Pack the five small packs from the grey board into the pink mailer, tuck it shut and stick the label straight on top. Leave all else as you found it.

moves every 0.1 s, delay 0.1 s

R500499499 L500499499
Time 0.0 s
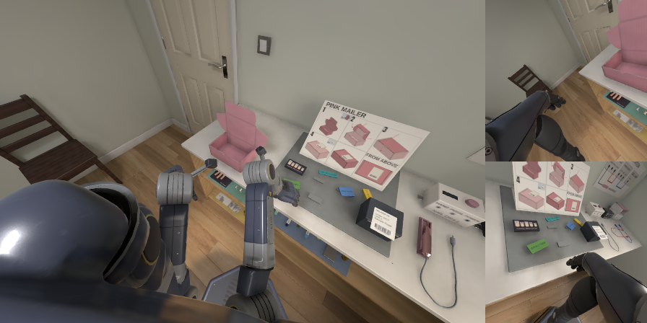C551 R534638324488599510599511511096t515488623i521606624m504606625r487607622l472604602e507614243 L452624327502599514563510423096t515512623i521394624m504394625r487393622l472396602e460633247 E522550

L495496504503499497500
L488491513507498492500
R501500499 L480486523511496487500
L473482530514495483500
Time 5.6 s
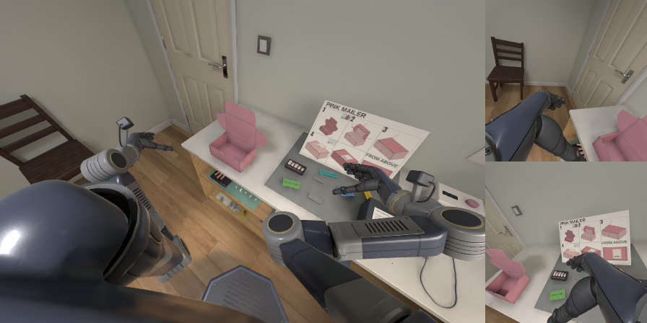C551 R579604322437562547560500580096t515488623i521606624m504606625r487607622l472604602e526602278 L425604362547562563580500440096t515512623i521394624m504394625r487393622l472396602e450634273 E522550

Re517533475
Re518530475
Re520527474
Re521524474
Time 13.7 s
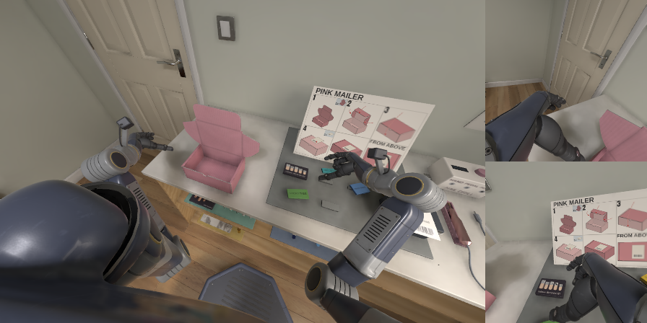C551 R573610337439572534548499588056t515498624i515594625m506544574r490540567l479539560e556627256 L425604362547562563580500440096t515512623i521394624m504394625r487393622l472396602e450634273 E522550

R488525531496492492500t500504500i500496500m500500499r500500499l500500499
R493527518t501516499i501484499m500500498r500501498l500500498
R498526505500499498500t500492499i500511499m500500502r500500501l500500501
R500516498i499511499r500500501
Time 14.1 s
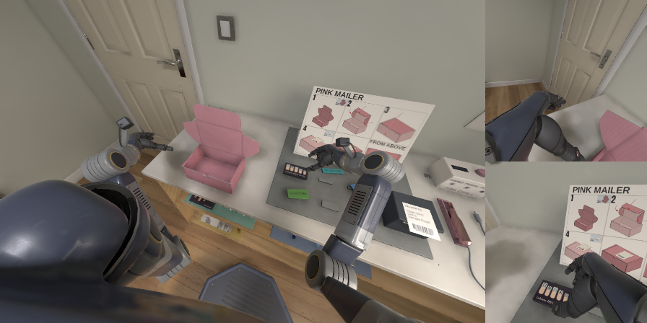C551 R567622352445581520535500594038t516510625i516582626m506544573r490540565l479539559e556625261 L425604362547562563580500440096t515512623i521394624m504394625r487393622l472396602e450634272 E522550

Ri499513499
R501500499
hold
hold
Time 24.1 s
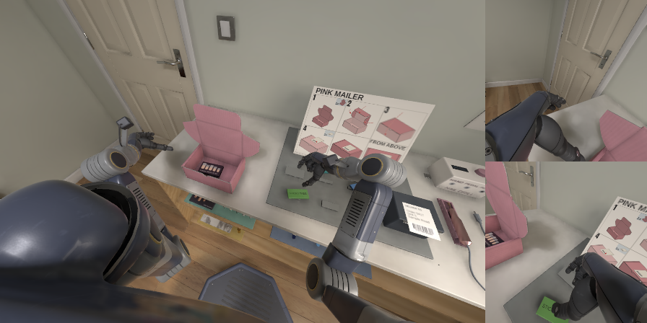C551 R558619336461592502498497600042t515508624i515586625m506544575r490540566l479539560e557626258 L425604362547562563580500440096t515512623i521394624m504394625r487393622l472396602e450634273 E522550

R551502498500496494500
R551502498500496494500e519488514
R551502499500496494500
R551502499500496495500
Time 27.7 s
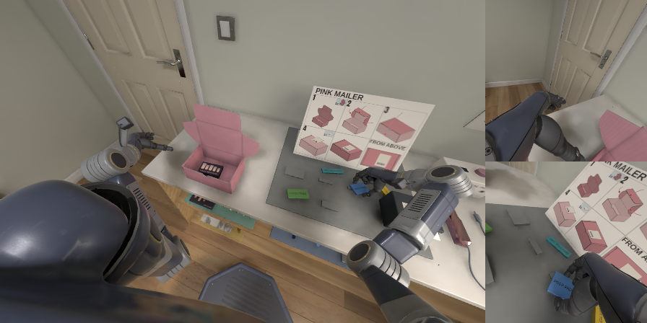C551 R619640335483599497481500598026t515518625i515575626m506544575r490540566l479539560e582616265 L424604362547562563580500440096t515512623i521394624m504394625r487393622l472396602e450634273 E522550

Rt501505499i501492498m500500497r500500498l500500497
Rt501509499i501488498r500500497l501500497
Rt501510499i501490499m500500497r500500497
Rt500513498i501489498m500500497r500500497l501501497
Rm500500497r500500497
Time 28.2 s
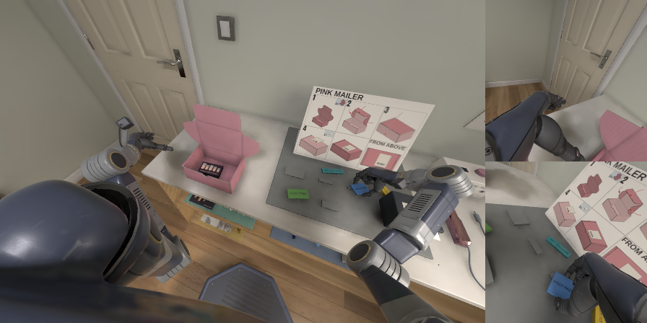C551 R619640335483599497481500598026t515517624i515572625m506544572r490540563l479539557e582616265 L424604362547562563580500440096t515512623i521394624m504394625r487393622l472396602e450634273 E522550

R499495499i501488498m500500497r500500497l500500498
R499489499t501512498m500500497r500500497l500500498
R500480499
R500473499m500500497r500501497l500501498
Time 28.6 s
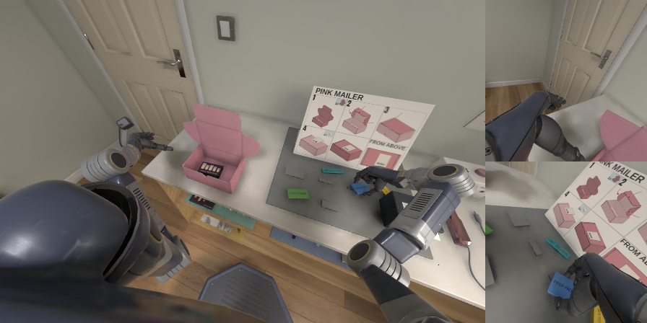C551 R618638335483599497481500598025t515518624i515573625m506544568r490540559l479540554e582616265 L424604362547562563580500440096t515512623i521394624m504394625r487393622l472396602e450634273 E522550

R500470499
R500472499
R500483499m500501498r499501499l500501499
R500494499
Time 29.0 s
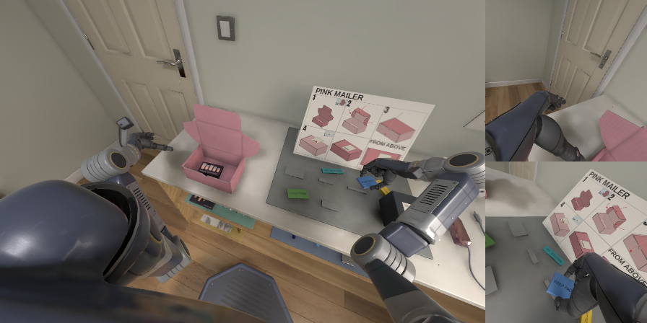C551 R618627335483599497481500598025t515518624i515573626m506544565r490541557l478541552e584612269 L424604362547562563580500440096t515512623i521394624m504394625r487393622l472396602e450634273 E522550

R500499499
Rr500502499
hold
hold
R489491500
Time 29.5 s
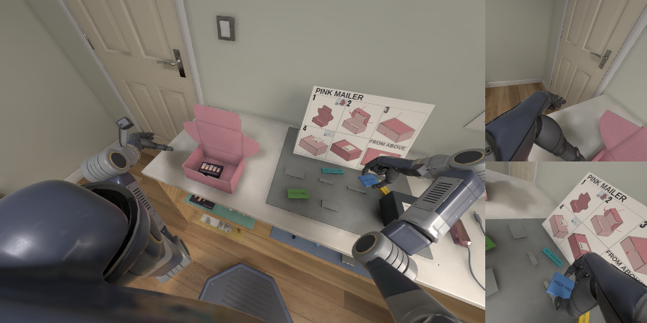C551 R619625335483599497481500598026t515518624i515573626m506545563r490543556l478542551e585612269 L424604362547562563580500440096t515512623i521394624m504394625r487393622l472396602e450634273 E522550

R478483500500501500500
R465484501500503500500
R454490502500504500500
R449495502500504500500
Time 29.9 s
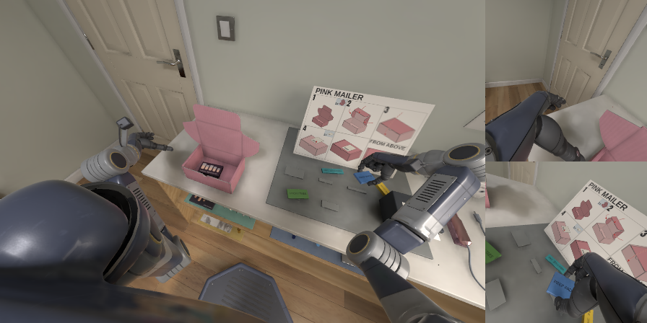C551 R609620335483599497483500599026t515518624i515573626m506545563r490543556l478542551e580613269 L424604362547562563580500440096t515512623i521394624m504394625r487393622l472396602e450634273 E522550

R449497502500504500500e471513496
R450498502500504501500
R450498502500504501500
R449499502499504500500
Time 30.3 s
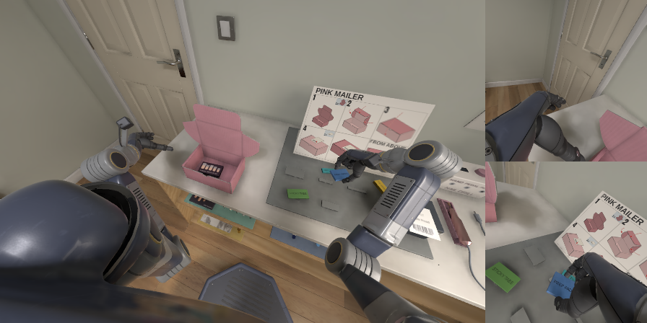C551 R587618337483599499489499599026t515518624i515573626m506545563r490543556l478542551e568620267 L425604362547562563580500440096t515512623i521394624m504394625r487393622l472396602e450634273 E522550

R449499502499505500500
R449498502500505501500
R450498502500504501500
R450499502500504500500
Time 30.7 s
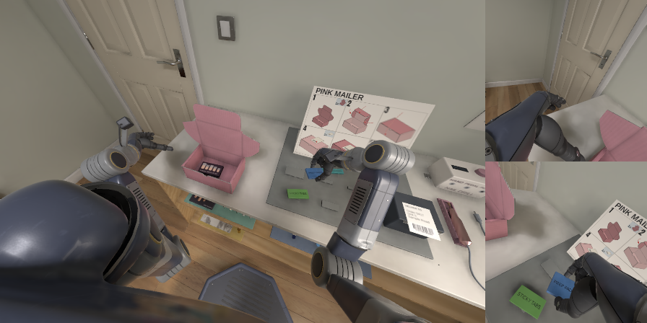C551 R564618338483598499497500600026t515518624i515573626m506545563r490543556l478542551e559623263 L425604362547562563580500440096t515512623i521394624m504394625r487393622l472396602e450634273 E522550

R450499502500504500500
R450498502501504500500
R450498502501504500500
R449498501500504500500
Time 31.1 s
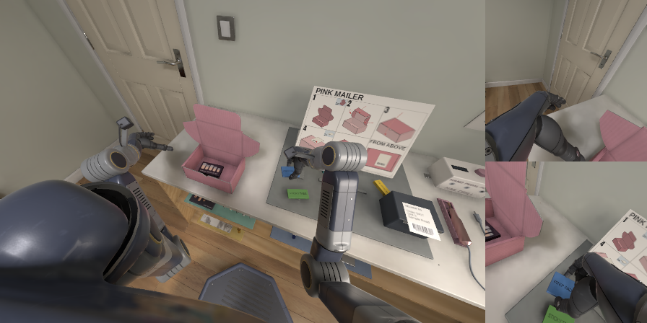C551 R545617339483599500502500600026t515518624i515573626m506545563r490543556l478542551e551624262 L425604362547562563580500440096t515512623i521394624m504394625r487393622l472396602e450634273 E522550

R449498502500504501500
R450498504500504501500
R451498505500505500500
R451498507501505500500
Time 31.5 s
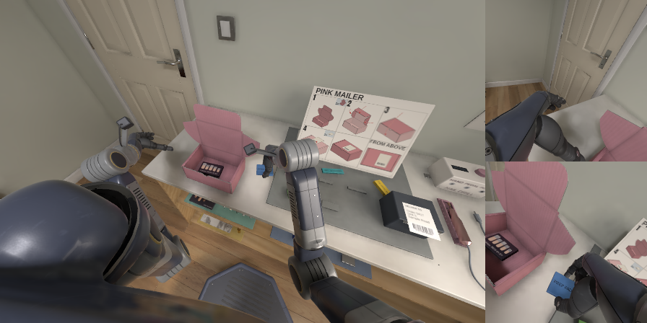C551 R519617341482598501509500600026t515518624i515573626m506545563r490543556l478542551e544622263 L425604362547562563580500440096t515512623i521394624m504394625r487393622l472396602e450634273 E522550

R451498510501504500500
R452497513500504500500
R453497516500504500500
R454497518501504501500
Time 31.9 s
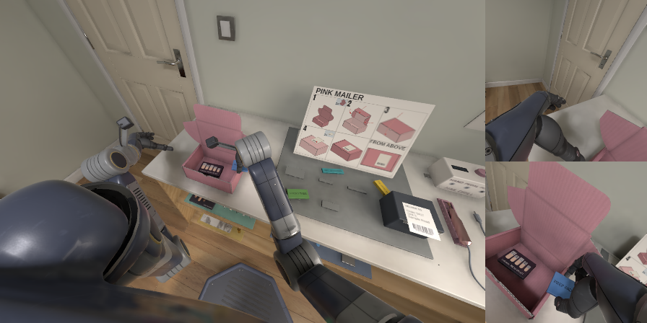C551 R500616345483599503515500599026t515518624i515573626m506545563r490543556l478542551e534616268 L425604362547562563580500440096t515512623i521394624m504394625r487393622l472396602e450634273 E522550

R455497519501504501500
R456500519501504500500
R459505518501504500500
R469518515500503501500
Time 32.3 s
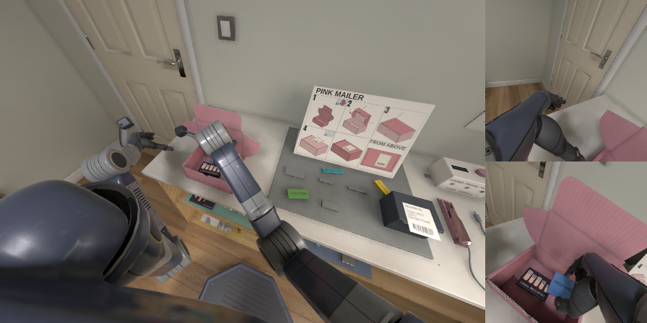C551 R476616355484599504523500597026t515518624i515573626m506545563r490543556l478542551e523604274 L425604362547562563580500440096t515512623i521394624m504394625r487393622l472396602e450634273 E522550

R480530511500502501500
R492538507
R500539504
R503534501
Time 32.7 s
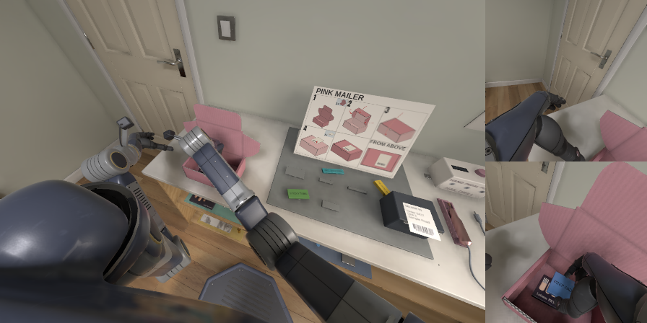C551 R466627360483599504526501597026t515518624i515573626m506545563r490543556l478542551e519599275 L425604362547562563580500440096t515512623i521394624m504394625r487393622l472396602e451634272 E522550

R502525499t500509499i501491498
R501513499t500503500i500497500
R501504499t500499500i500501500
Rt500498500i500502500
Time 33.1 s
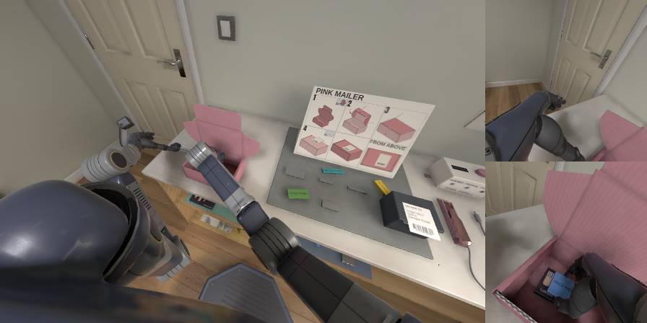C551 R467639361483598504526500597026t515518624i515573625m506545563r490543556l478542551e520602274 L425604362547562563580500440096t515512623i521394624m504394625r487393622l472396602e450634273 E522550

Rt500497500i500503500
Rt500496500i500504500
Rt500494500i500508500m500499505r500498504l501498502
Rt500497500i500506500m500498507l501498505
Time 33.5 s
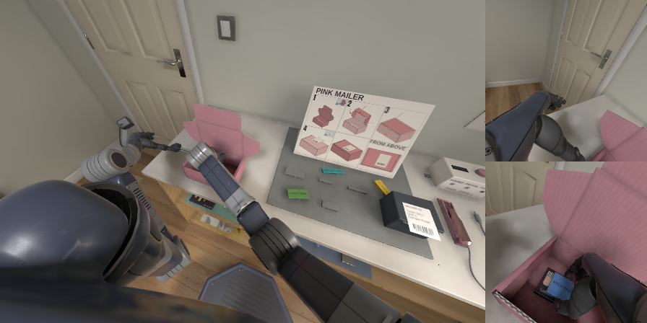C551 R467639361483598504526500597031t515514624i514577626m506545563r490543556l478542551e520602274 L425604362547562563580500440096t515512623i521394624m504394625r487393622l472396602e450634273 E522550

Rm500499507r500498507l500499504
Rm500500506r500499504l500499502
Rr500500503l500500502
Rr500500502
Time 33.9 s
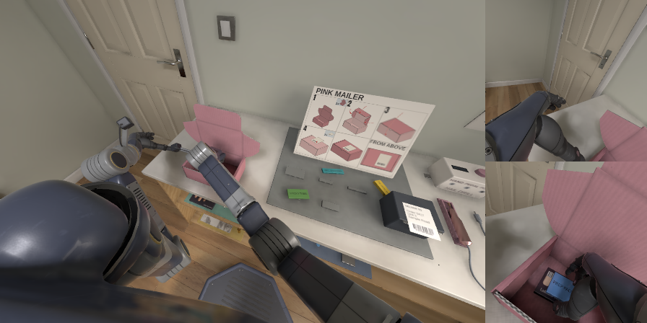C551 R467639361483598504526500597037t515511624i514582626m506543571r490541562l478540555e520602274 L425604362547562563580500440096t515512623i521394624m504394625r487393622l472396602e450634273 E522550

Rm500500501r500500502
Rr500500502l500500502
hold
Rr500500501
Rr500499501l501500501
R501499499
R502499498
hold
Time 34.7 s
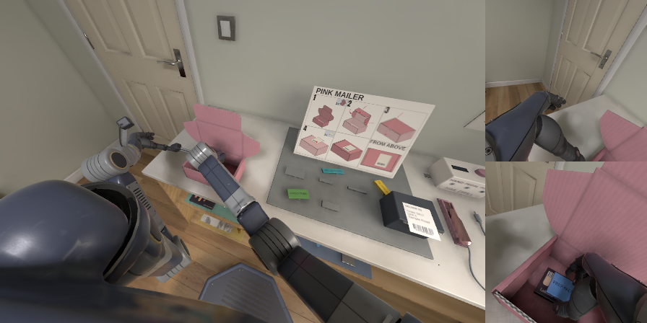C551 R467639361483598504526500597037t515511624i514582626m506543574r490540566l479539559e520602274 L425604362547562563580500440096t515512623i521394624m504394625r487393622l472396602e450634273 E522550

R501499499
hold
hold
R500486498
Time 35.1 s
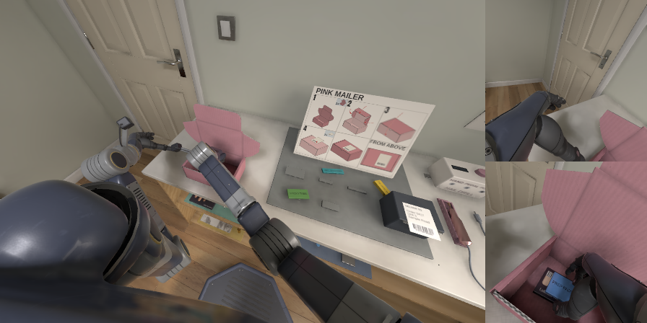C551 R467639361483598504526500597037t515511624i514582626m506543574r490540566l479539559e520603274 L425604362547562563580500440096t515512623i521394624m504394625r487393622l472396602e450634273 E522550

R500471497
R500459495
R503454493t500499500
R516460488501499503500
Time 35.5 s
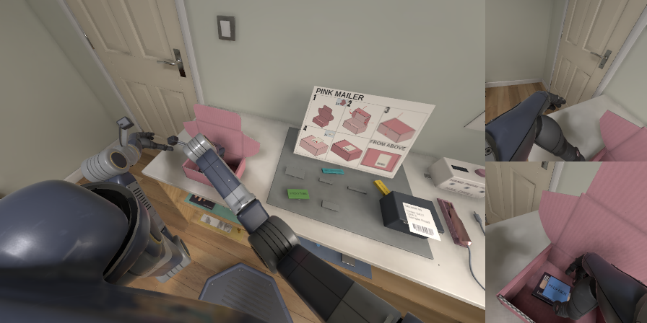C551 R467628360483598504526500597037t515511624i514582626m506543574r490540566l479539559e519600275 L425604362547562563580500440096t515512623i521394624m504394625r487393622l472396602e450634273 E522550

R531471482501498506500
R542486479501497508500
R548497479501497510500
R550503479501497510500
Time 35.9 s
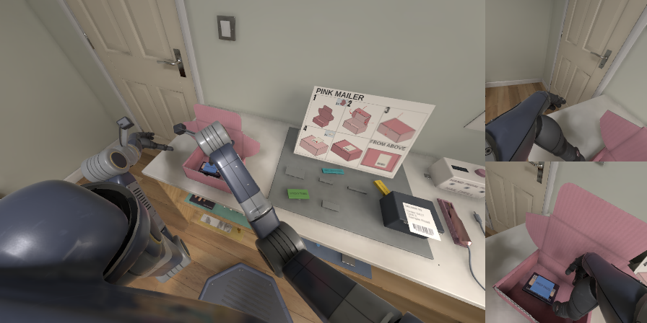C551 R476615355477597506524500597037t515510624i514582626m506543574r490540566l479539559e526608272 L425604362547562563580500440096t515512623i521394624m504394625r487393622l472396602e451634273 E522550

R549503479501496509500
R549504480501496509500
R550505481501497508500
R551505482501497507500
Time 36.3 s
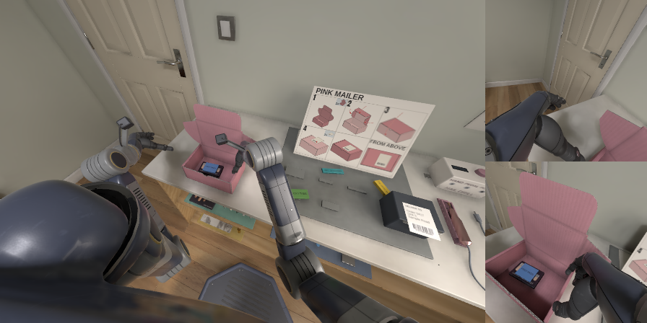C551 R499616345461592506518501598037t515510624i514582626m506543574r490540566l479539559e538621263 L425604362547562563580500440096t515512623i521394624m504394625r487393622l472396602e450634273 E522550

R551505484501496506500
R550505486500496505500
R550505487500497504500
R550505488501497504500e510505491
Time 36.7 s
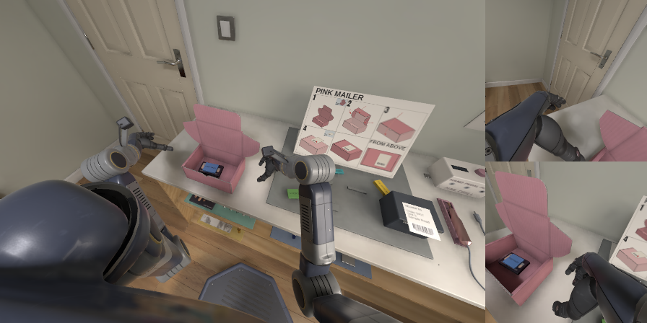C551 R521618338452587505513501599037t515510624i514582626m506543574r490540566l479539559e547628254 L425604362547562563580500440096t515512623i521394624m504394625r487393622l472396602e450634273 E522550

R550505488501496504500
R550505488500496504500
R551506488500497504500
R550507488500497504500
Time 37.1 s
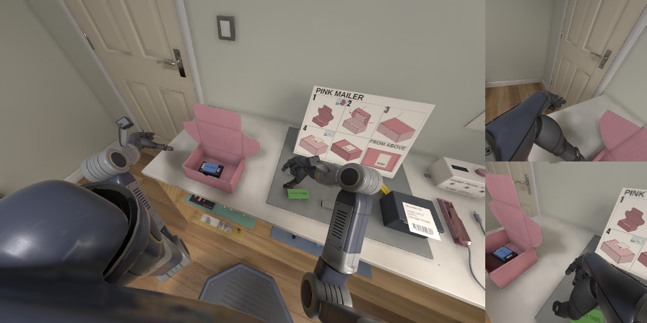C551 R543620333446584504507500600037t515510624i514582626m506543574r490540566l479539559e553630251 L425604362547562563580500440096t515512623i521394624m504394625r487393622l472396602e450634273 E522550

R547507489500497503500
R536512492501497502500
R522516495
R509511497500500501500
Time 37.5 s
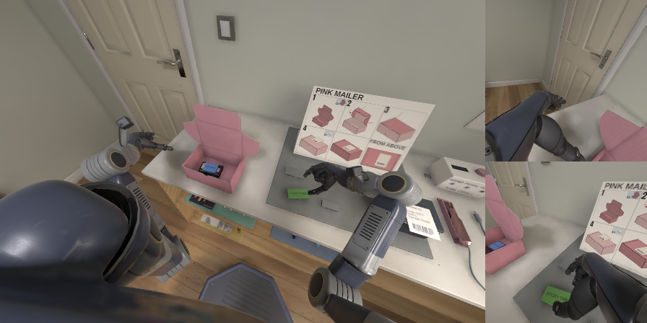C551 R562624329442581502503500600037t515510624i514582626m506543574r490540566l479539559e557629252 L425604362547562563580500440096t515512623i521394624m504394625r487393622l472396602e450634273 E522550

R502504498
hold
hold
R500499499
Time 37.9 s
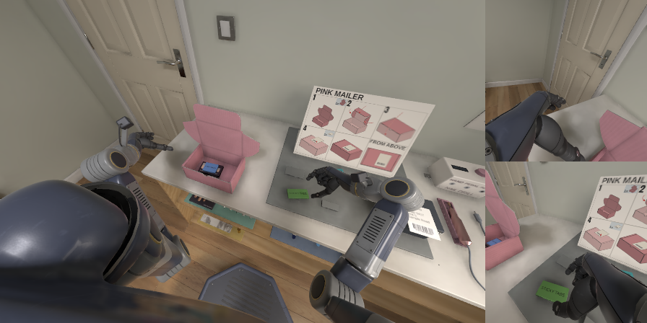C551 R564627329441581502502500600037t515510624i514582626m506543574r490540566l479539559e558630250 L425604362547562563580500440096t515512623i521394624m504394625r487393622l472396602e450634273 E522550

hold
R496503499
R490509500
R484515500
R482521499
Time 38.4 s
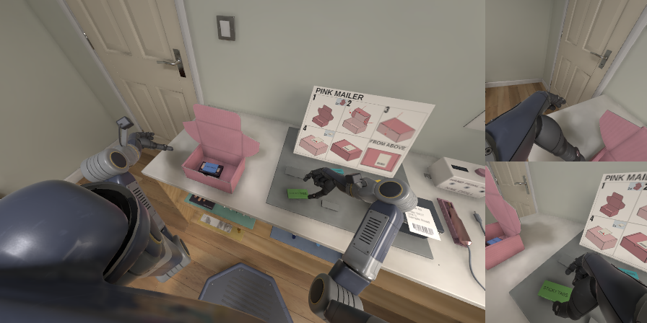C551 R561630329441581502502500600037t515510624i514582626m506543574r490540566l479539559e557630249 L425604362547562563580500440096t515512623i521394624m504394625r487393622l472396602e450634273 E522550

R486522499
R493521499
R498515499
R500507499
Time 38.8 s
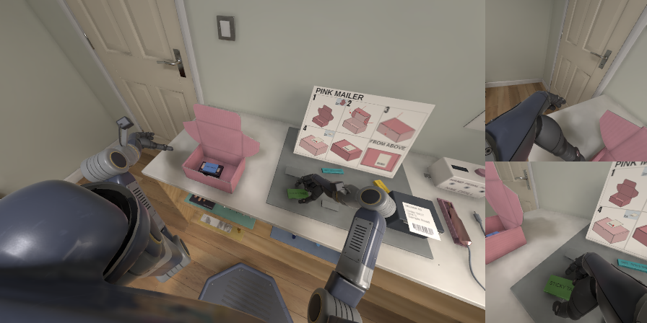C551 R556639329441581501502500600037t515510624i514582626m506543574r490540566l479539559e555633242 L425604362547562563580500440096t515512623i521394624m504394625r487393622l472396602e450634273 E522550

hold
hold
Rt500508500i500492500
R501499499t500512500i500489500
Rt500511500i500488500
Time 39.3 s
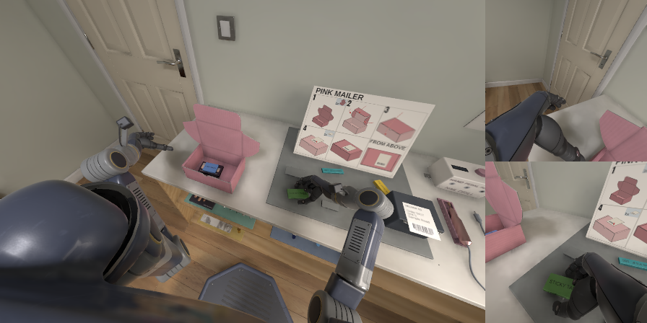C551 R556640329441581502503500600035t515512624i514581626m506543574r490540566l479539559e555633240 L425604362547562563580500440096t515512623i521394624m504394625r487393622l472396602e450634273 E522550

Rt500510500
Rt501499499i501497499
Rt500503499i501493498m500500499r500500499
Rt501507498i502488497m500500497r500500497l500500497
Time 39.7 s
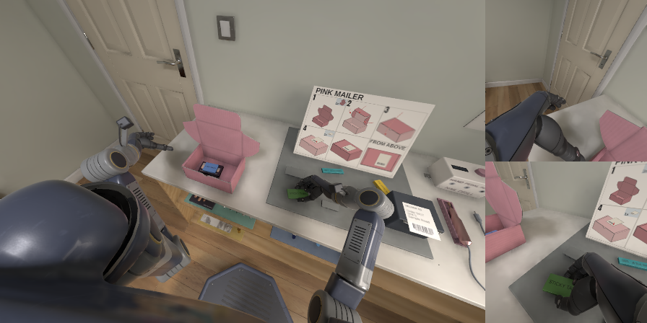C551 R557640329441581502503500600022t515521625i515573626m506543574r490540566l479539559e555633241 L425604362547562563580500440096t515512623i521394624m504394625r487393622l472396602e450634273 E522550

Rt500511498
Rt501512498i501489498m500500497r500500497
Rm500500497r500500497l501501498
R500497499m500500497r500500497l501501498
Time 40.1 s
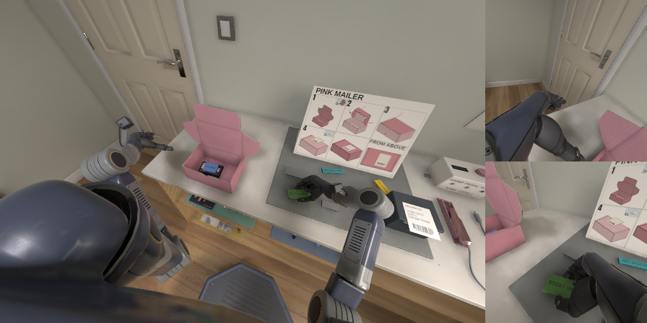C551 R557640329441581502503500600022t515520624i515570625m507543571r490540563l479539556e555633241 L425604362547562563580500440096t515512623i521394624m504394625r487393622l472396602e450634273 E522550

R500492499m500500497r500500497l501501498
R500485499m500500497r500500497l500500498
R500476499
R500471499m500500497r500501498l500500498
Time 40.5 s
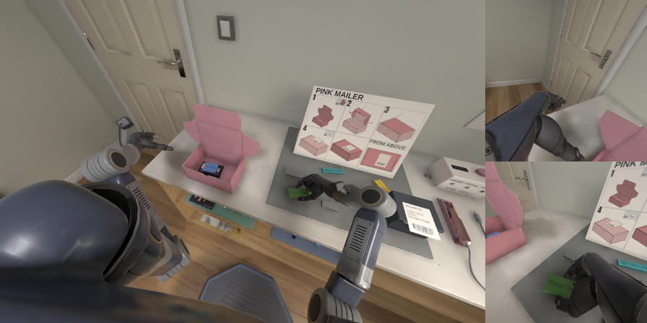C551 R556638329441581502503500600022t515520624i515570625m507543567r490540560l479541554e555632242 L425604362547562563580500440096t515512623i521394624m504394625r487393622l472396602e450634273 E522550

R500471499
R500478499
R500489499m500501499r499501499l500501499
hold
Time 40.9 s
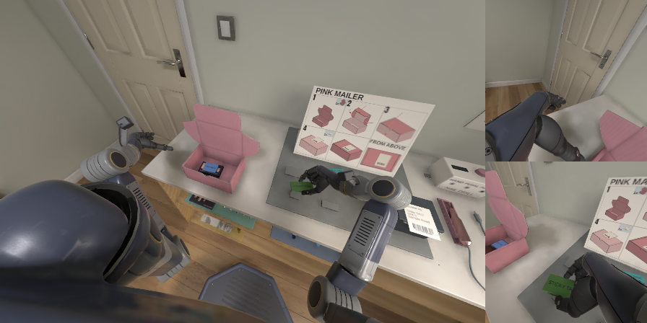C551 R556626329441581502503500600022t515520624i515570625m507543564r490541558l479541552e556631248 L425604362547562563580500440096t515512623i521394624m504394625r487393622l472396602e450634273 E522550

hold
Rm500501499r500501499
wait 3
R500500499
hold
hold
R491490501
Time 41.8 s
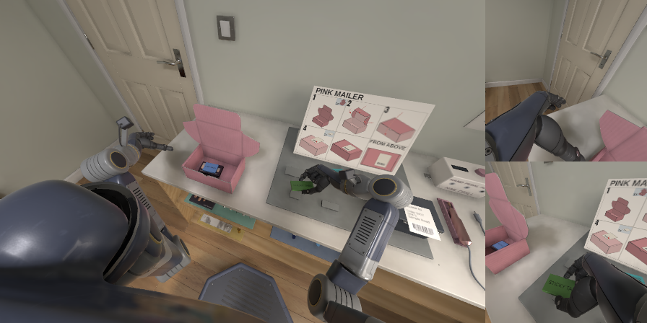C551 R556625329441581502503500600022t515520624i515570625m507545562r490542556l478542551e556630249 L425604362547562563580500440096t515512623i521394624m504394625r487393622l472396602e450634273 E522550

R479482504500501500500
R465483508500503499500
R454487510500504499500
R449492511500504500500
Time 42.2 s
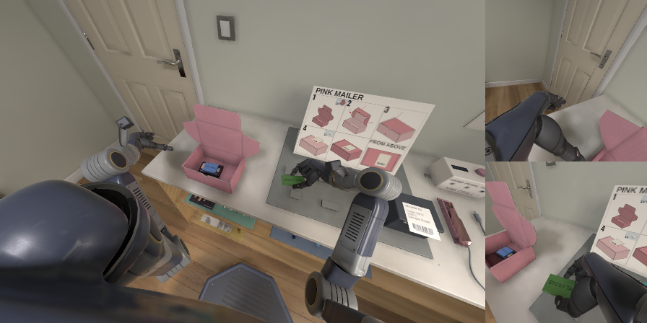C551 R547620331442581503505500600022t515520624i515570625m507545562r490542556l478542551e554630250 L425604362547562563580500440096t515512623i521394624m504394625r487393622l472396602e450634273 E522550

R449496512500504500500e485498500
R449497512500504499500e484497502
R449497512501504499500
R450497513501504500500
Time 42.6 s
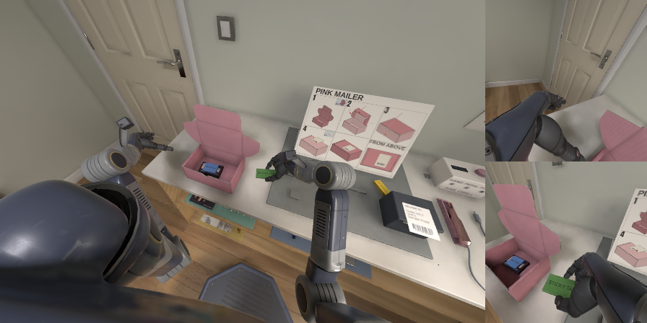C551 R522618338443582506511501599022t515520624i515570625m507545562r490542556l478542551e548629251 L425604362547562563580500440096t515512623i521394624m504394625r487393622l472396602e450634273 E522550

R450497514500504500500
R451497515500504500500
R451497517501504500500
R452496519501504499500
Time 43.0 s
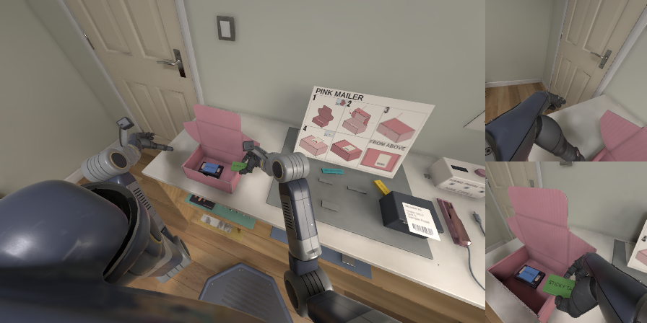C551 R499617345444582509517500599022t515520624i515570625m507545562r490542556l478542551e542626255 L425605362547562563580500440096t515512623i521394624m504394625r487393622l472396602e450634273 E522550

R452496519500504499500
R452497520500504500500
R455501520501504500500
R462512518501504500500
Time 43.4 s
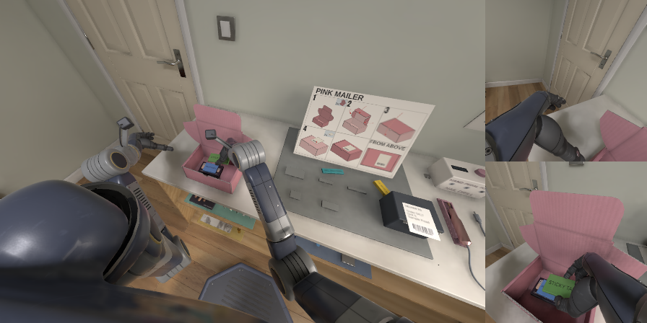C551 R480616353445583512522501598022t515520624i515570625m507545562r490542556l478542551e532619263 L425605362547562563580500440096t515512623i521394624m504394625r487393622l472396602e450634272 E522550

R471524515500503500500
R485534510
R497540505
R503536501
